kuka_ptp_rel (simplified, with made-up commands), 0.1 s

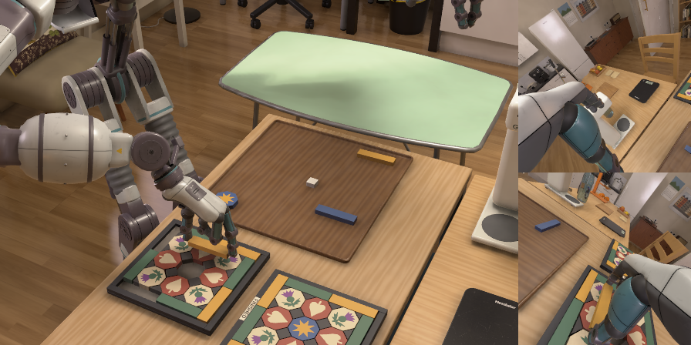R joints 80 65 -82 125 34 -52 54, 602 -207 63, 2 1 -100, 94 35 3, 66, tips 21 0 154, 22 117 155, 9 56 78. L joints 93 49 -31 106 58 -106 33, 740 325 499, 0 0 -100, -100 0 0, 119, tips 22 14 152, 30 -130 154, 6 -130 154. Torso joints 464. Camera 1594 -889 1135, -62 52 -59, 65 76 -1

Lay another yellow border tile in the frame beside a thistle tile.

R: PTP_REL {A1 -0.38, A2 2.61, A3 0.25, A4 -0.32, A5 1.45, A6 2.56, A7 -2.11}
R: GRIP(50.8)
R: SET_thumb({thumb_x 0.9, thumb_y 0.1, thumb_z 0.0})
